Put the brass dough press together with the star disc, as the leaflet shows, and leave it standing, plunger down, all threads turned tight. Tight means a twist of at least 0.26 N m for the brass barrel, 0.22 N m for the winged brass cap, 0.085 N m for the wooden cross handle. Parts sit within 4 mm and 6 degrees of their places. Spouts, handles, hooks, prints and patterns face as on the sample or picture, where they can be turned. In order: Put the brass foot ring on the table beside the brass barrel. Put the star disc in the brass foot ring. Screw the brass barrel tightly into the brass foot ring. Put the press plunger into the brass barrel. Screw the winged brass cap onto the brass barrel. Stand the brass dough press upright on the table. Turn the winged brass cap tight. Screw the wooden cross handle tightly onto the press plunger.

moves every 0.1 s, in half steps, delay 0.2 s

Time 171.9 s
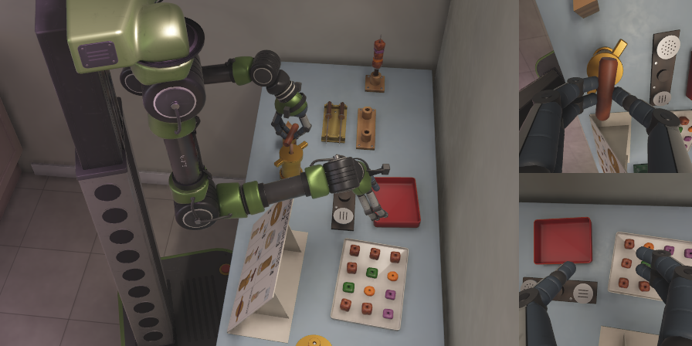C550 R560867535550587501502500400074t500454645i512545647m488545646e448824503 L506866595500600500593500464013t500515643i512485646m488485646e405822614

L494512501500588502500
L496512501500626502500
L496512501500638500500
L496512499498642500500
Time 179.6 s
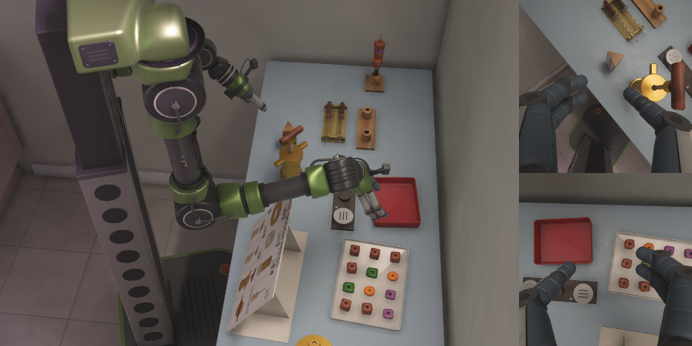C550 R560867535550587501502500400074t500454645i512545647m488545646e448824503 L481855616539587531563499422044t500531646i512470646m488470647e362799606

hold
hold
L500502500
hold
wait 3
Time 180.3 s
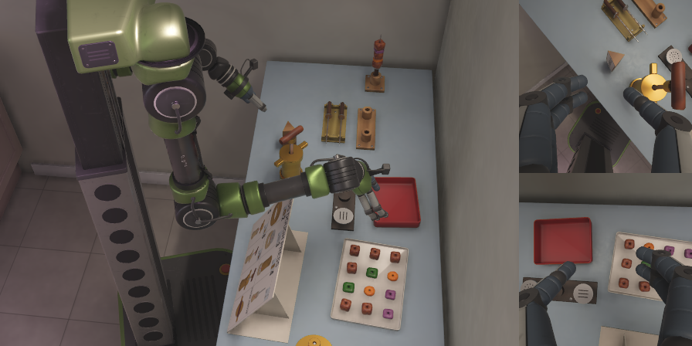C550 R560867535550587501502500400074t500454645i512545647m488545646e448824503 L481855616539587531563499422044t500531646i512470646m488470647e362800606

hold
hold
hold
hold
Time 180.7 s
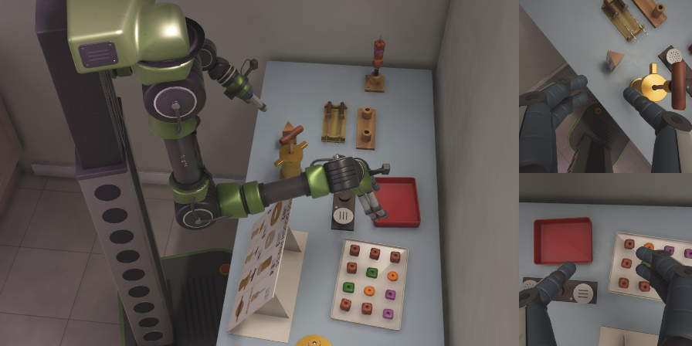C550 R560867535550587501502500400074t500454645i512545647m488545646e448824503 L481855616539587531563499422044t500531646i512470646m488470647e362800606

hold
hold
hold
hold
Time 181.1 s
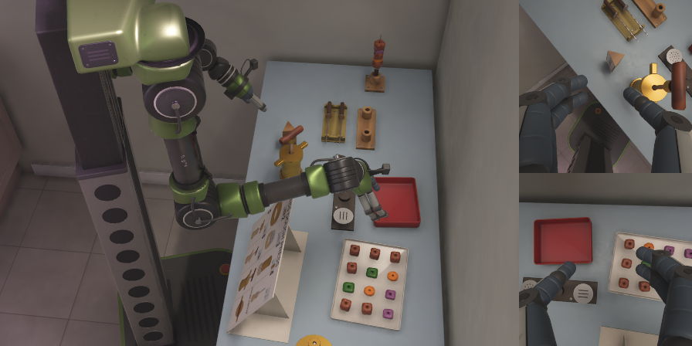C550 R560867535550587501502500400074t500454645i512545647m488545646e448824503 L481855616539587531563499422044t500531646i512470646m488470647e362800606

done
